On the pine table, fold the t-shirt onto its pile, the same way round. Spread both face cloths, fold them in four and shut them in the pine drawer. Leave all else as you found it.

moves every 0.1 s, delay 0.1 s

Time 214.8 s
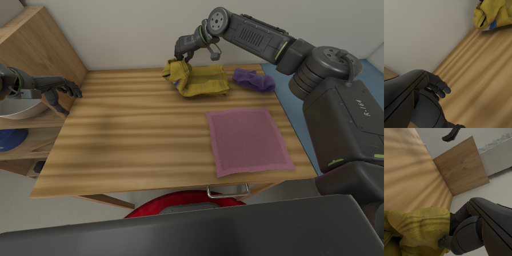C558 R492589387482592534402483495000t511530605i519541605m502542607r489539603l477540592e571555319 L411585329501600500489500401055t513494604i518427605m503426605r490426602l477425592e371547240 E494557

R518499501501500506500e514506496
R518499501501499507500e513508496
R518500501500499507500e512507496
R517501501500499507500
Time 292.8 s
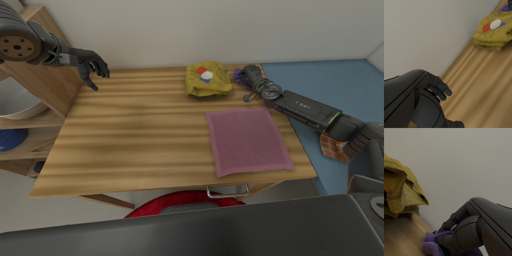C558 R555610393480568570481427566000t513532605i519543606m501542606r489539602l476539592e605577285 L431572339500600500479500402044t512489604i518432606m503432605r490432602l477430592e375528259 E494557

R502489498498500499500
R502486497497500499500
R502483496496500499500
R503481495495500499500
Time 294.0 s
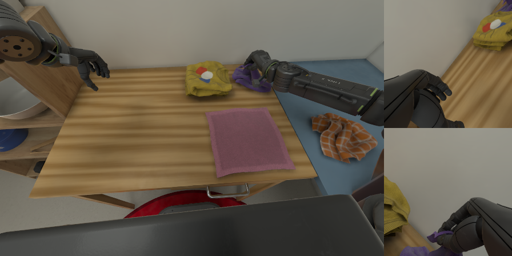C558 R557594389483578561478437574000t513532605i519543606m501541606r489538602l476539592e611558285 L431572339500600500479500402044t512489604i518432606m503432605r490432602l477430592e375528259 E494557

R501481494495500498500
R502480494494500498500
R502480493494500498500
R502480493494500498500
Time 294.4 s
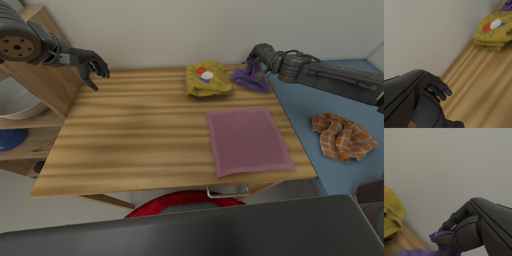C558 R558588387484581556477442578000t514532605i519543606m501541606r489538602l476539592e612550285 L431572339500600500479500402044t512489604i518432606m503432605r490432602l477430592e375528259 E494557

R501481493495500498500
R501481492495500498500
R501481492494500499500
R501481492494500499500
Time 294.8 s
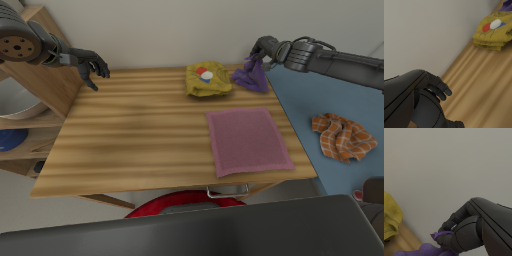C558 R558582385486585551476447581000t514532605i519543606m501541606r489538602l476539592e613543283 L431572339500600500479500402044t512489604i518432606m503432605r490432602l477430592e375528259 E494557

R500481492494500498500
R500483493495500498500
R500485493496500498500
R500489494496500499500
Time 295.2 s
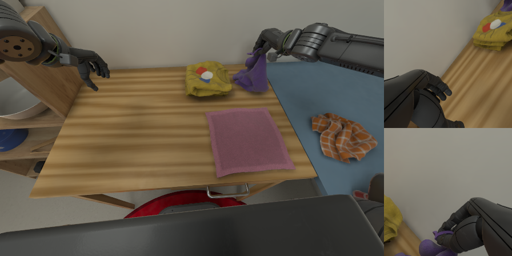C558 R559575383487588545476453585000t514532605i519543606m501541606r489538602l476539592e613537282 L431572339500600500479500402044t512489604i518432606m503432605r490432602l477430592e375528259 E494557

R500492495
hold
hold
hold
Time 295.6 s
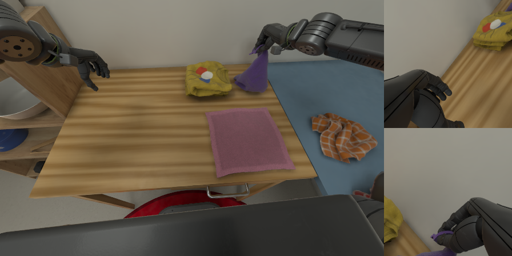C558 R559572381488590542475456586000t514532605i519543606m501541606r489538602l476539592e613535281 L431572339500600500479500402044t512489604i518432606m503432605r490432602l477430592e375528259 E494557

hold
hold
hold
hold
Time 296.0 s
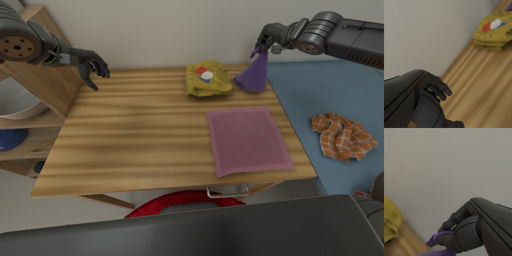C558 R559572381488590542475456586000t514532605i519543606m501541606r489538602l476539592e613534281 L431572339500600500479500402044t512489604i518432606m503432605r490432602l477430592e375528259 E494557

hold
hold
hold
hold
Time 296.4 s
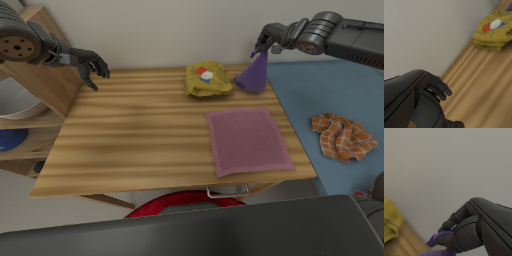C558 R559572381488590542475456586000t514532605i519543606m501541606r489538602l476539592e613535281 L431572339500600500479500402044t512489604i518432606m503432605r490432602l477430592e375528259 E494557

hold
hold
hold
hold
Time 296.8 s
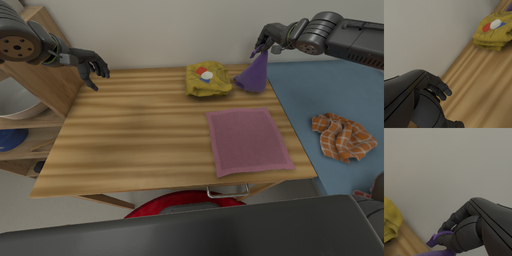C558 R559572381488590542475456586000t514532605i519543606m501541606r489538602l476539592e613535281 L431572339500600500479500402044t512489604i518432606m503432605r490432602l477430592e375528259 E494557

hold
hold
hold
hold
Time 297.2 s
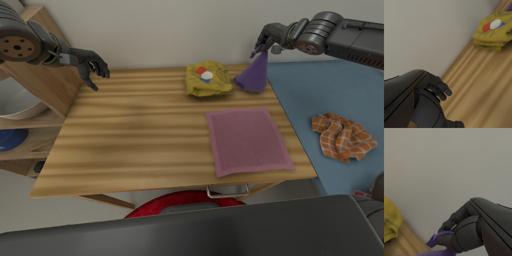C558 R559572381488590542475456586000t514532605i519543606m501541606r489538602l476539592e613535281 L431572339500600500479500402044t512489604i518432606m503432605r490432602l477430592e375528259 E494557

R500496498 L499501498
R500491497 L498501498
R500485496 L496501497
R500480494500499500500 L495502496
R501474492 L494502495
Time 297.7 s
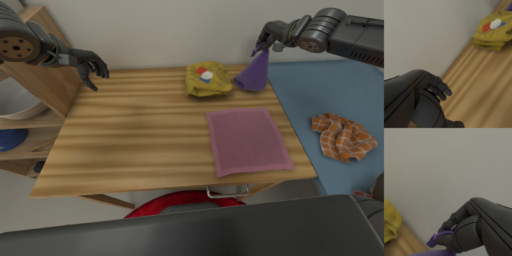C558 R559570381488590542475456586000t514532605i519543606m501541606r489538602l476539592e613534281 L430572338500600500479500402044t512489604i518432606m503432605r490432602l477430592e375528259 E494557

R501470491501498500500 L493503494
R501467489 L492503494
R501466489 L491503494
R501468488501499500500e502490491 L491503494
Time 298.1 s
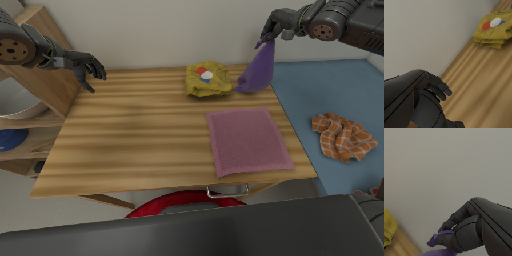C558 R559562379487590542474456586000t514532605i519543606m501541606r489538602l476539592e614532278 L428573337500600500479500402044t512489604i518432606m503432605r490432602l477430592e373530257 E494557

R501469487501499500500 L491503493
R501471486501498500500 L491503493
R501472486501498501500 L491503493
R501474486502498501500 L491503493
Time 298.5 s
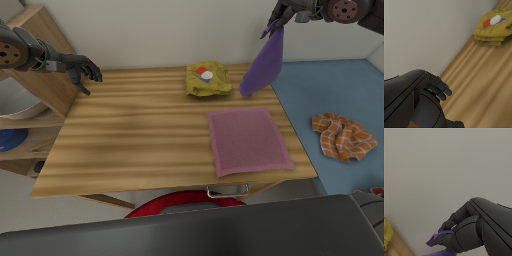C558 R560550375487589543473455585000t514532605i519543606m501541606r489538602l476539592e615529275 L425573335500600500479500402044t512489604i518432606m503432605r490432602l477430592e372532254 E494557

R501476485 L491503494
R501478484502499501500 L491503494500501500500
R500479483 L491503493
R497480482502499501500 L490503493500502500500
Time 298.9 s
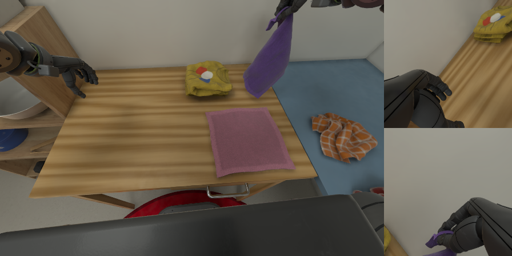C558 R560541370485588545472453583000t514532605i519543606m501541606r489538602l476539592e617529272 L422574334500600500478500402044t512489604i518432606m503432605r490432602l477430592e371534251 E494557

R494480479502498501500 L490503493501502500500
R490480477503498501500 L489503493501504500500
R486480475503498501500 L489503492502505500500
R482481474504499501500 L489503492502506500500
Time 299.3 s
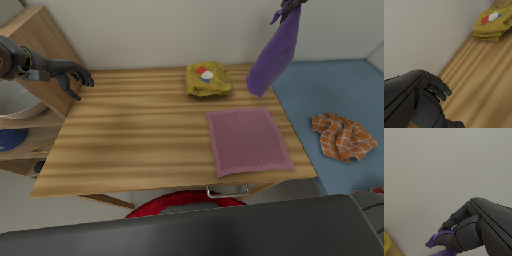C558 R558534364483587547471450582000t514532605i519543606m501541606r489538602l476539592e618530269 L419575332500600501476501403044t512489604i518432606m503432605r490432602l477430592e369537247 E494557

R479483473504499501500e500492494 L489503492502507500500
R477484473503499501500 L489503492502507500500
R476486474503498501500 L490503493502507500500
R475489475502498501500 L491503493502507499500
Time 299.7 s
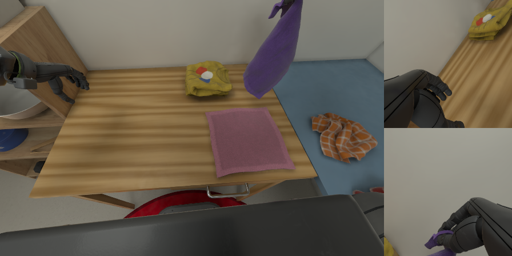C558 R552528356482585550471447579000t514532605i519543606m501541606r489538602l476539592e619528266 L415576330501600503469503405044t512489604i518432606m503432605r490432602l477430592e368540243 E494557

R474492478502498501500 L492503494501507499500
R474494481502498501500 L493503494501506499500
R475497484501498501500 L494503495501506500500
R475499487 L495503496501505500500
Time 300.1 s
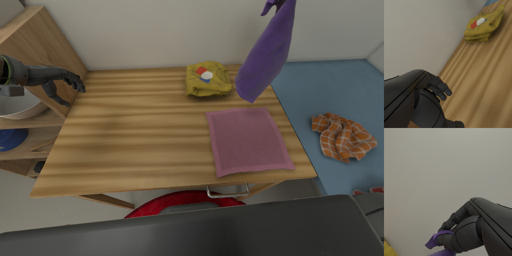C558 R543525349480583552470444577000t514532605i519543606m501541606r489538602l476539592e618526267 L412576328502600504461505408044t512489604i518432606m503432605r490432602l477430592e367543239 E494557

R475500488500498500500 L495503496501505500500
R475501489500498500500 L496503496501504500500
R474501490500497500500e490483507 L496503496501504500500
R473501490 L496502496501504499500
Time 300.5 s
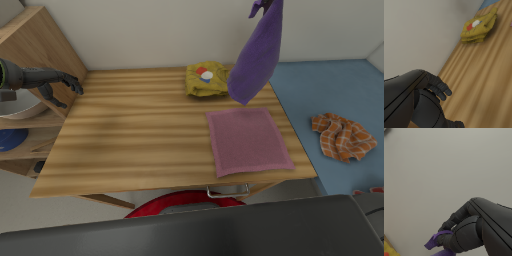C558 R536524346479583552468444577000t514532605i519543606m501541606r489538602l476539592e615522269 L411577327502600505457506410044t512489604i518432606m503432605r490432602l477430592e367545237 E494557

R473501490500497500500 L496502497501504499500
R472502490 L496502497501504499500
R471502490500497500500 L497502497501504500500
R470502490 L497502497501504500500
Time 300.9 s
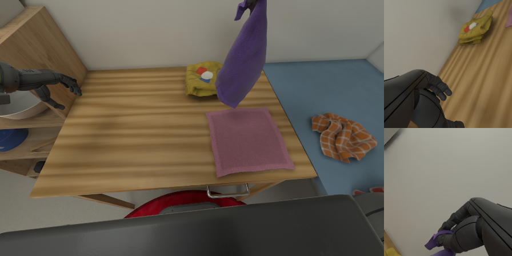C558 R526524343478583551466444576000t514532605i519543606m501541606r489538602l476539592e612517272 L409578326504600506452507412044t512489604i518432606m503432605r490432602l477430592e367546236 E494557

R470501490500497501500 L497502497501503500500
R469501491500497501500 L497502497501503500500
R469502492500497501500e479481511 L498502497501503500500
R468502492500497500500 L498502497501504500500
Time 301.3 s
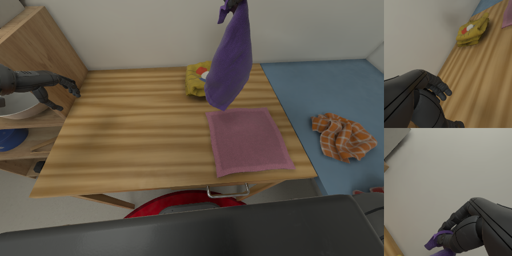C558 R516525340476583551464444575000t514532605i519543606m501541606r489538602l476539592e606512276 L408578325504600507449508414044t512489604i518432606m503432605r490432602l477430592e367547234 E494557

R468503492500497500500 L498502497
R467503492500497500500 L498502498500503499500
R466503493500497500500 L499502498500503499500
R465504493500497500500 L499502498
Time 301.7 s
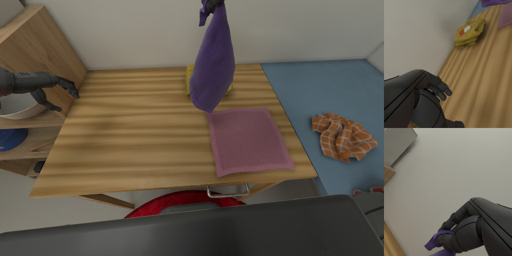C558 R505525338474583550462444574000t514532605i519543606m501541606r489538602l476539592e599506280 L407579325504600508446509417044t512489604i518432606m503432605r490432602l477430592e367547234 E494557

R465504494500497500500e471484513 L499502498501503500500
R468504494500497501500
R472503495501497501500
R478503496 L501501499500501500500
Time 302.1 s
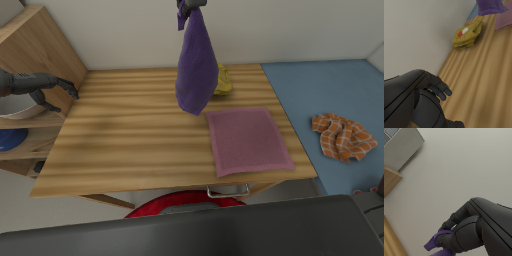C558 R493526337473583549459444572000t514532605i519543606m502541606r489538602l476539592e590501285 L407579324505600508443510418044t512489604i518432606m503432605r490432602l477430592e367548233 E494557

R484502497 L501501499500501500500
R491502498500499500500
L501500499
hold
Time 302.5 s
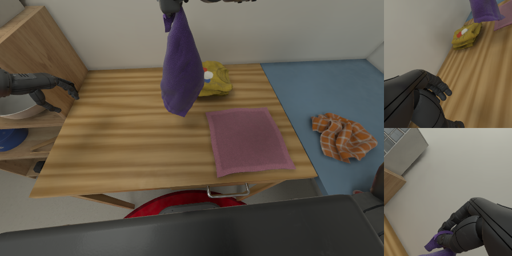C557 R491529336471583548458444571000t514532605i519543606m502541606r489538602l476539592e589501289 L411581324505600508443510418044t512489604i518432606m503432605r490432602l477430592e372550232 E494557

hold
hold
hold
hold
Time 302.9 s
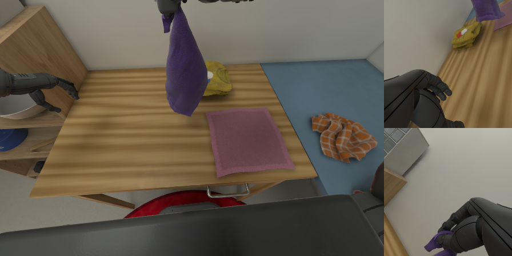C557 R490529336471583548457444571000t514532605i519543606m502541606r489538602l476539592e589501290 L411581324505600508443510418044t512489604i518432606m503432605r490432602l477430592e372550232 E494557

L502500499
R503500499
hold
L502501500
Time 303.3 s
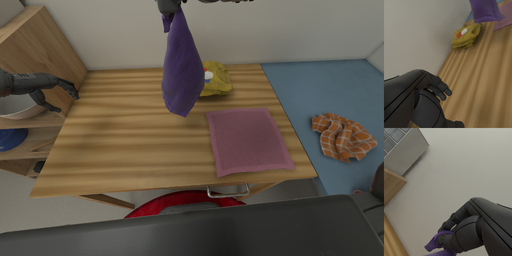C557 R491529336471583548457444571000t514532605i519543606m502541606r489538602l476539592e589501290 L411581324505600508443510418044t512489604i518432606m503432605r490432602l477430592e372550232 E494557

hold
hold
L501500499
R501501498
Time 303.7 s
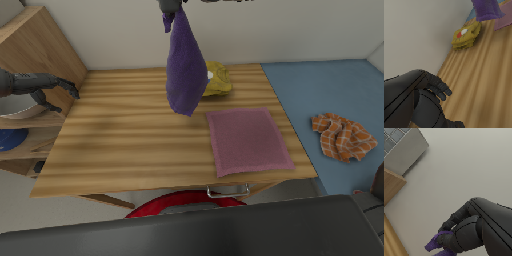C557 R491529336471583548457444571000t514532605i519543606m502541606r489538602l476539592e589501290 L412581324505600508443510418044t512489604i518432606m503432605r490432602l477430592e372550233 E494557

hold
hold
R501501499
hold
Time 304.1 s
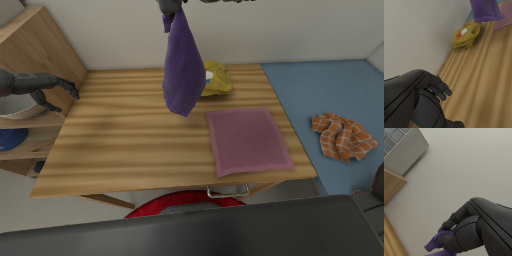C557 R491529336471583548457444571000t514532605i519543606m502541606r489538602l476539592e589501290 L412581324505600508443510418044t512489604i518432606m503432605r490432602l477430592e372550233 E494557

hold
hold
hold
hold
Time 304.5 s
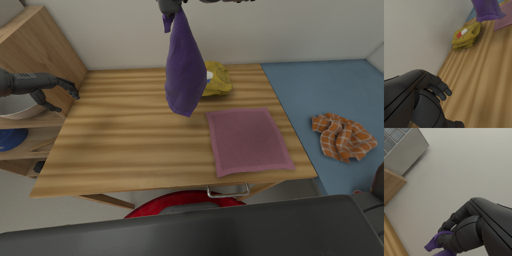C557 R491529336471583548457444571000t514532605i519543606m502541606r489538602l476539592e589501290 L412581324505600508443510418044t512489604i518432606m503432605r490432602l477430592e372550233 E494557

hold
hold
hold
hold
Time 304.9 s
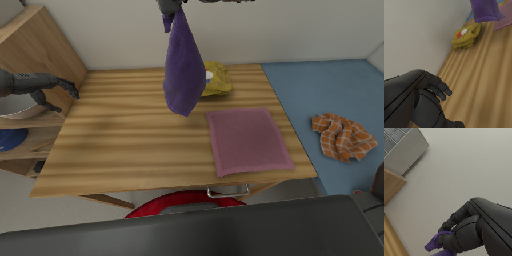C557 R491529336471583548457444571000t514532605i519543606m502541606r489538602l476539592e589501290 L412581324505600508443510418044t512489604i518432606m503432605r490432602l477430592e372550233 E494557

hold
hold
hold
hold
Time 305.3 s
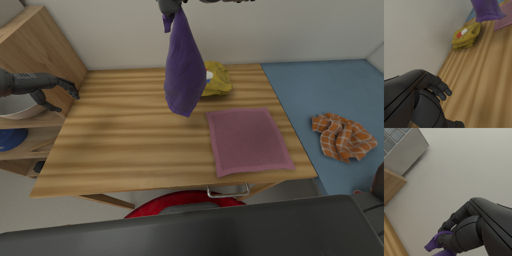C557 R491529336471583548457444571000t514532605i519543606m502541606r489538602l476539592e589501290 L412581324505600508443510418044t512489604i518432606m503432605r490432602l477430592e372550233 E494557

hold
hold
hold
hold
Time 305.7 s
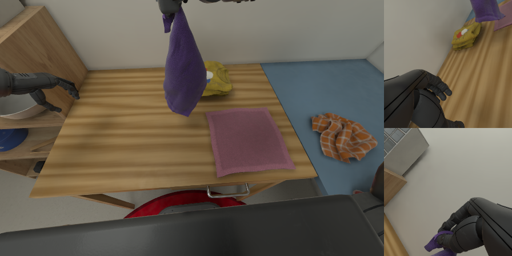C557 R491529336471583548457444571000t514532605i519543606m502541606r489538602l476539592e589501290 L412581324505600508443510418044t512489604i518432606m503432605r490432602l477430592e372550233 E494557

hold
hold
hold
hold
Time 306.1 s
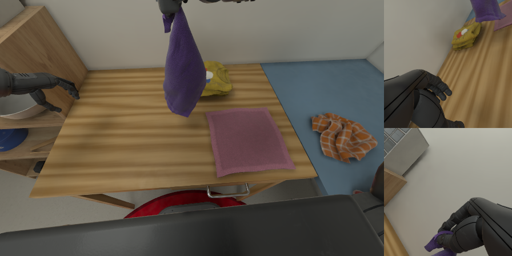C557 R491529336471583548457444571000t514532605i519543606m502541606r489538602l476539592e589501290 L412581324505600508443510418044t512489604i518432606m503432605r490432602l477430592e372550233 E494557

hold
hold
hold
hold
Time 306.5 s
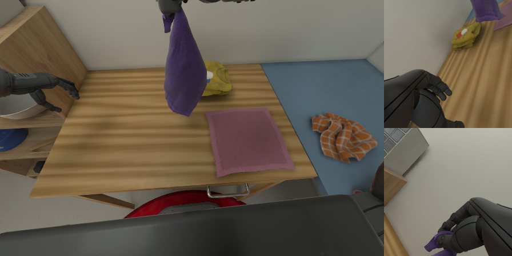C557 R491529336471583548457444571000t514532605i519543606m502541606r489538602l476539592e589501290 L412581324505600508443510418044t512489604i518432606m503432605r490432602l477430592e372550233 E494557

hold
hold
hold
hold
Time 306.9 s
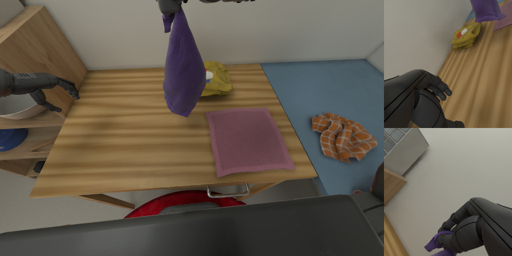C557 R491529336471583548457444571000t514532605i519543606m502541606r489538602l476539592e589501290 L412581324505600508443510418044t512489604i518432606m503432605r490432602l477430592e372550233 E494557

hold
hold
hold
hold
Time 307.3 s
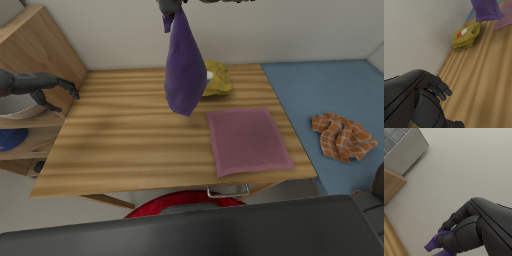C557 R491529336471583548457444571000t514532605i519543606m502541606r489538602l476539592e589501290 L412581324505600508443510418044t512489604i518432606m503432605r490432602l477430592e372550233 E494557

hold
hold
B499502500
B496511500
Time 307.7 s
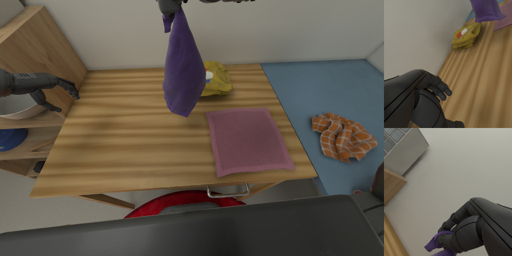C557 R491529336471583548457444571000t514532605i519543606m502541606r489538602l476539592e589501290 L412581324505600508443510418044t512489604i518432606m503432605r490432602l477430592e372550233 E494557

B491525500
B486539500
B483548500
B482549500
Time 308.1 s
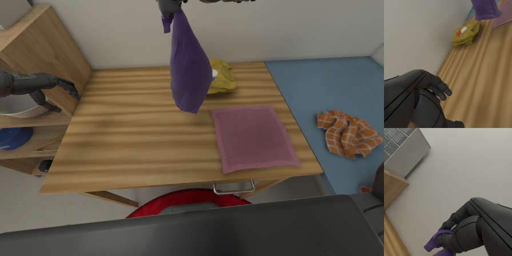C558 R485527334470583548457444571000t514532605i519543606m502541606r489538602l476539592e582499287 L406579321505600508444509418044t512489604i518432606m503432605r490432602l477430592e366548228 E494557

B485542500
B489529500
B495513500
hold
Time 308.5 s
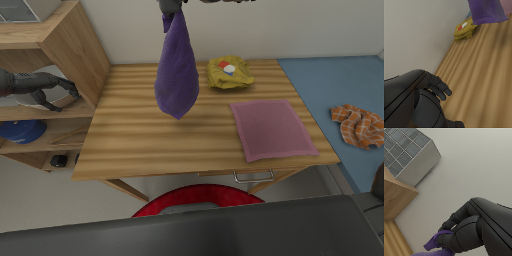C557 R488528336471583548456444570000t514532605i519543606m502541606r489538602l476539592e588501291 L409581323506599509444510418044t512489604i518432606m503432605r490432602l477430592e372549231 E494557

hold
hold
hold
hold
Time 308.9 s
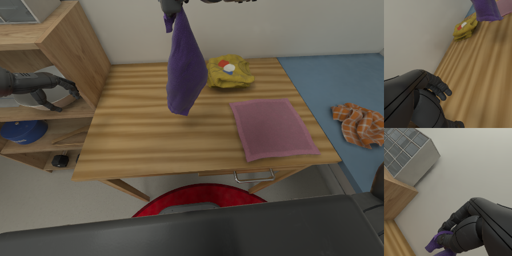C557 R489527336471583548457444571000t514532605i519543606m502541606r489538602l476539592e586499289 L409579324505600508443509418044t512489604i518432606m503432605r490432602l477430592e370547232 E494557

hold
hold
hold
hold
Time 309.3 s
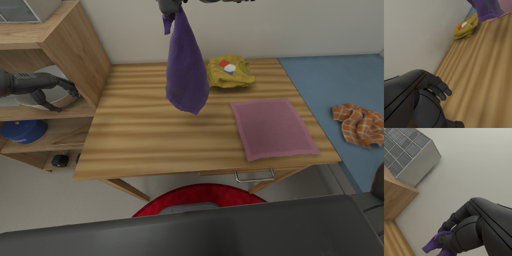C557 R488528336471583548456444570000t514532605i519543606m502541606r489538602l476539592e587501291 L409581323505600508444510418044t512489604i518432606m503432605r490432602l477430592e371549231 E494557

hold
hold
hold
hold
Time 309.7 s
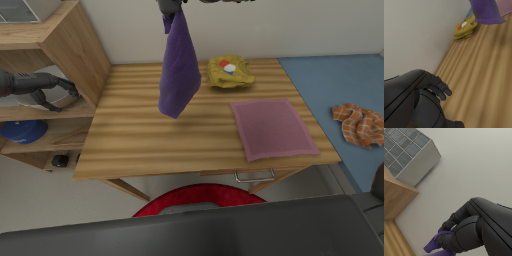C557 R488526336471583548457444571000t514532605i519543606m502541606r489538602l476539592e587499290 L409579324505600508443510418044t512489604i518432606m503432605r490432602l477430592e370547232 E494557

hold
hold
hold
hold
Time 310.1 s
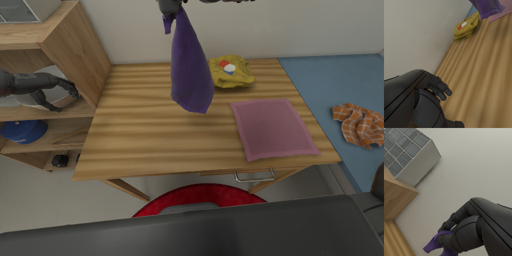C557 R488526336471583548457444571000t514532605i519543606m502541606r489538602l476539592e587499290 L409579324505600508443510418044t512489604i518432606m503432605r490432602l477430592e370547232 E494557

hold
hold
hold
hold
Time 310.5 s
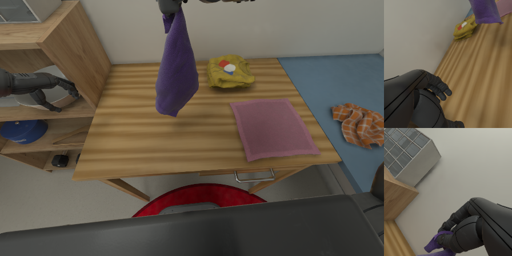C557 R488526336471583548457444571000t514532605i519543606m502541606r489538602l476539592e587499290 L409579324505600508443510418044t512489604i518432606m503432605r490432602l477430592e370547232 E494557

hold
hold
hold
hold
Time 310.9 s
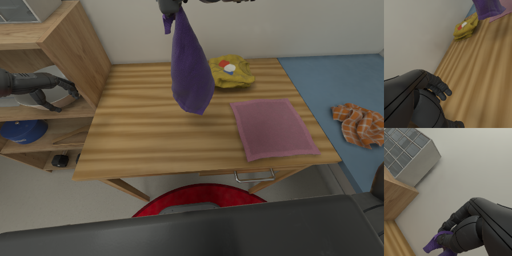C557 R488526336471583548457444571000t514532605i519543606m502541606r489538602l476539592e587499290 L409579324505600508443510418044t512489604i518432606m503432605r490432602l477430592e370547232 E494557

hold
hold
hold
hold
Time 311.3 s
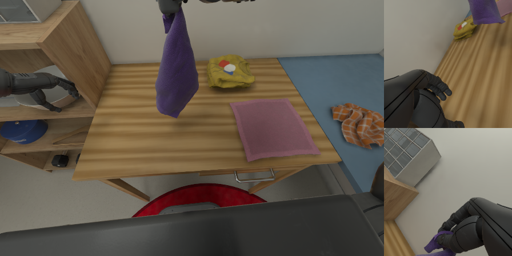C557 R488526336471583548457444571000t514532605i519543606m502541606r489538602l476539592e587499290 L409579324505600508443510418044t512489604i518432606m503432605r490432602l477430592e370547232 E494557

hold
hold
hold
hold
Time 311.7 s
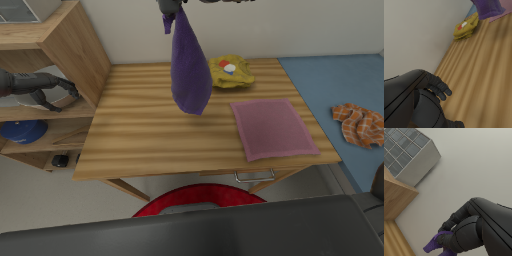C557 R488526336471583548457444571000t514532605i519543606m502541606r489538602l476539592e587499290 L409579324505600508443510418044t512489604i518432606m503432605r490432602l477430592e370547232 E494557

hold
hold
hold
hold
